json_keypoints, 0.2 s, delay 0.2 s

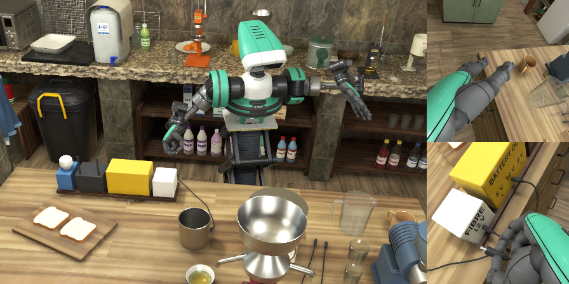R 432 -447 118, 70 36 -62, 10 -90 -42, 0, tips 18 36 106, 19 56 108, 7 45 63, -10 42 56, -22 42 51. L 500 287 334, 63 -51 -58, -38 -86 34, 48, tips 69 -87 87, 34 -144 97, 5 -157 98, -23 -148 94, -49 -123 83. Base. Camera 2040 -572 1209, -83 15 -54, 16 99 3
{"right": {"points": [348.4, -490.7, 192.6, 431.0, -438.1, 122.6, 432.9, -456.1, 114.1], "thumb": [18.3, 35.7, 105.9], "index": [19.0, 55.6, 107.9], "middle": [6.7, 44.8, 62.5], "ring": [-10.0, 42.2, 56.2], "little": [-21.8, 41.6, 51.1]}, "left": {"points": [424.1, 347.9, 404.4, 487.4, 257.9, 345.6, 513.1, 316.5, 322.8], "thumb": [69.1, -87.3, 86.6], "index": [33.7, -143.6, 96.5], "middle": [5.2, -156.6, 97.5], "ring": [-23.1, -147.6, 93.8], "little": [-49.1, -123.0, 83.1]}, "base": [0.0, 0.0, 0.000]}

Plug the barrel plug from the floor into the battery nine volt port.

{"right": {"points": [317.3, -582.3, 193.5, 392.6, -530.0, 115.4, 391.3, -547.5, 105.1], "thumb": [20.1, 53.5, 94.5], "index": [22.3, 38.1, 95.3], "middle": [6.7, 44.8, 62.9], "ring": [-10.1, 42.8, 55.6], "little": [-21.6, 41.6, 50.6]}, "left": {"points": [424.3, 347.7, 404.3, 487.8, 258.1, 345.3, 513.3, 316.7, 322.6], "index": [34.1, -145.8, 93.3], "little": [-49.4, -123.9, 81.7]}}
